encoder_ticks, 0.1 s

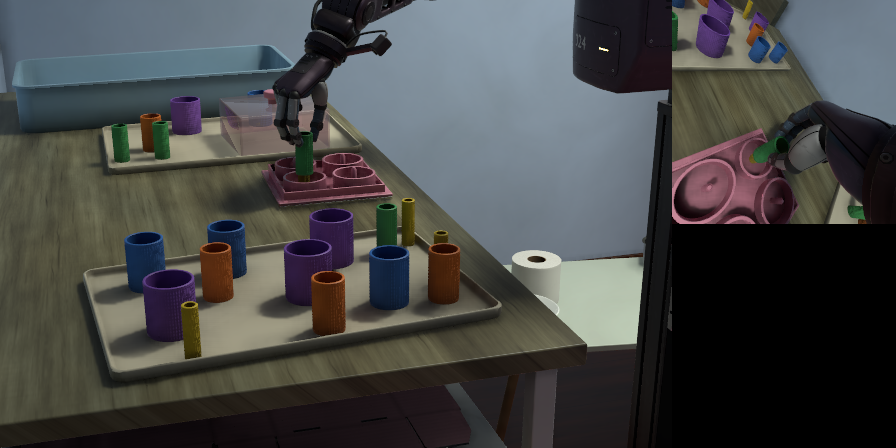R joints 58 74 -69 122 61 -50 25, 450 -227 93, 3 0 -100, 88 47 2, 19, tips 13 23 105, 20 54 105, 5 54 105, -9 36 47, -18 35 43. Torso joints 633. Base. Camera 745 1162 475, -22 -91 -34, -97 24 -2
2708,2894,1260,3440,2747,1475,2330,19,13,23,105,20,54,105,5,54,105,-9,36,47,-18,35,43,633,0,0,2048

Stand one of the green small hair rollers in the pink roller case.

2699,2893,1257,3437,2738,1484,2332,4,15,36,101,19,48,103,5,49,103,-9,36,47,-18,35,43,633,0,0,2048
